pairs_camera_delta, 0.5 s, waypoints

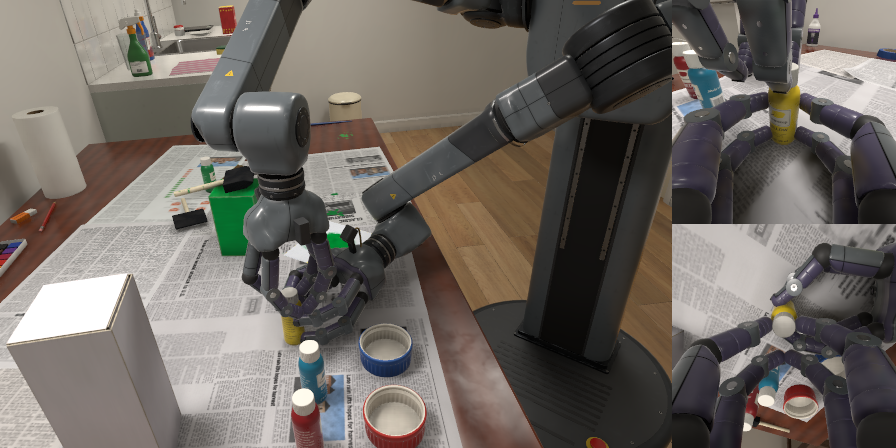R -61 111 700, 5 87 49, 85 -29 43, 23, tips 22 -20 176, 22 22 176, -22 8 176, -22 -8 176. L -62 153 751, -71 53 -45, -67 -33 67, 26, tips 22 22 175, 22 -23 175, -22 -22 175, -22 22 175. Camera 536, -7 -87 -49

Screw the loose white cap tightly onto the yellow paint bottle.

R: position x=-2 y=+2 z=+0 rotation rx=+0.4 ry=+4.9 rz=+2.7 grip=-18 thumb thumb_x=+0 thumb_y=+23 thumb_z=-10 index index_x=+0 index_y=-31 index_z=-14 middle middle_x=+0 middle_y=-31 middle_z=-17 ring ring_x=+0 ring_y=+32 ring_z=-18 | L: position x=+0 y=+0 z=+0 grip=-15 thumb thumb_x=+0 thumb_y=-20 thumb_z=-8 index index_x=+0 index_y=+30 index_z=-14 middle middle_x=+0 middle_y=+27 middle_z=-11 ring ring_x=+0 ring_y=-26 ring_z=-11
